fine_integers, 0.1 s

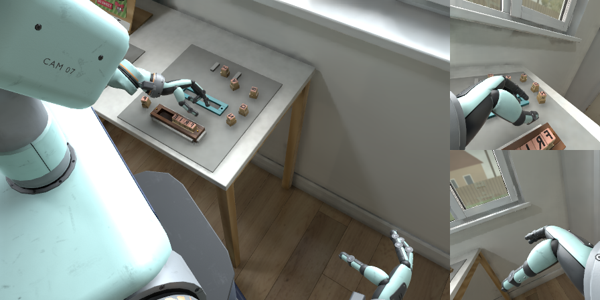R 388 -209 164, 24 87 -43, 97 -24 6, 81, tips 13 -10 103, 18 89 104, 3 90 105. L 344 328 52, 19 -78 -59, -97 -24 -1, 17, tips 13 -19 104, 13 -60 106, 5 -36 62. Base. Camera 85 -278 832, 26 49 -84, 84 -54 -6
38803,-20938,16372,-17277,-14127,-11506,8060,1260,-1033,10330,1784,8897,10428,338,8962,10529,34407,32787,5223,18822,-14865,9567,1687,1302,-1877,10447,1289,-6026,10581,500,-3622,6245,0,0,0

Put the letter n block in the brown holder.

38851,-20938,16356,-17263,-14125,-11515,8060,1258,-1031,10331,1784,8896,10429,337,8960,10529,38041,31669,5092,18269,-15848,8689,1711,1322,-1918,10447,1282,-5926,10571,497,-3635,6269,2,-3,1
